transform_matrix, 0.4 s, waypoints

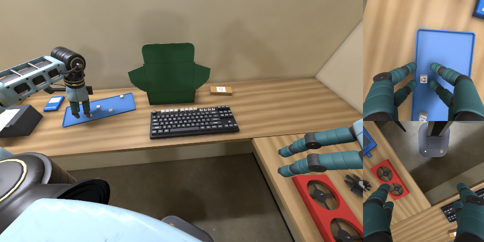R 284 -150 1255, 0 0 -100, 0 100 0, 112, tips 19 -66 131, 19 66 131, -19 66 131, -19 -66 131. L 319 586 1043, -22 19 -96, 66 75 -1, 22, tips 19 19 131, 19 -19 131, -19 -19 131, -19 19 131. Base. Camera 123 34 1475, 58 27 -77, 42 -91 0
right matrix: -1.000 0.000 -0.002 0.284 0.000 1.000 -0.002 -0.150 0.002 -0.002 -1.000 1.255; gripper: 0.112; thumb: 0.019 -0.066 0.131; index: 0.019 0.066 0.131; middle: -0.019 0.066 0.131; ring: -0.019 -0.066 0.131
left matrix: -0.719 0.659 -0.222 0.319 0.631 0.752 0.188 0.586 0.291 -0.005 -0.957 1.043; gripper: 0.022; thumb: 0.019 0.019 0.131; index: 0.019 -0.019 0.131; middle: -0.019 -0.019 0.131; ring: -0.019 0.019 0.131
base: 0.000 0.000 0.000

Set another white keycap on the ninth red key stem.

right matrix: -1.000 0.000 -0.001 0.284 0.000 1.000 -0.001 -0.151 0.001 -0.001 -1.000 1.255
left matrix: -0.718 0.657 -0.230 0.318 0.625 0.754 0.203 0.589 0.306 0.002 -0.952 1.040; middle: -0.019 -0.020 0.131
